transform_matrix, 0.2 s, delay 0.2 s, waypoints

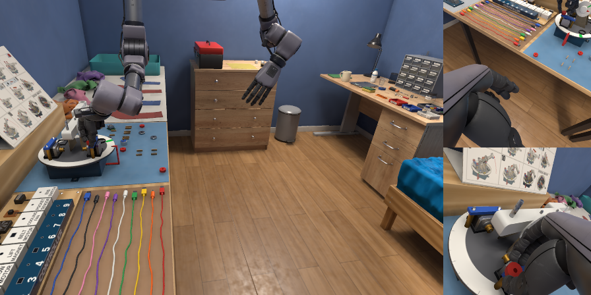R 327 -386 142, -4 -13 -99, -82 -56 10, 23, tips 16 29 124, 22 65 125, 5 67 125, -12 43 55, -28 40 51. L 180 211 269, -53 -26 -81, -77 55 32, 96, tips 15 12 123, 26 -105 124, 5 -106 125, -16 -106 122, -40 -102 103. Base. Camera 1215 -126 568, -87 19 -46, 19 98 5
right matrix: 0.570 -0.821 -0.036 0.327 -0.817 -0.562 -0.128 -0.386 0.085 0.103 -0.991 0.142; gripper: 0.023; thumb: 0.016 0.029 0.124; index: 0.022 0.065 0.125; middle: 0.005 0.067 0.125; ring: -0.012 0.043 0.055; little: -0.028 0.040 0.051
left matrix: -0.361 -0.769 -0.527 0.180 -0.792 0.552 -0.263 0.211 0.493 0.323 -0.808 0.269; gripper: 0.096; thumb: 0.015 0.012 0.123; index: 0.026 -0.105 0.124; middle: 0.005 -0.106 0.125; ring: -0.016 -0.106 0.122; little: -0.040 -0.102 0.103
base: 0.000 0.000 0.000

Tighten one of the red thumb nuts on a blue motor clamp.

right matrix: 0.765 -0.643 -0.039 0.326 -0.641 -0.755 -0.136 -0.386 0.058 0.129 -0.990 0.144; thumb: 0.016 0.031 0.123; index: 0.022 0.067 0.125; middle: 0.005 0.069 0.125
left matrix: -0.356 -0.771 -0.527 0.180 -0.794 0.548 -0.265 0.211 0.493 0.324 -0.807 0.268
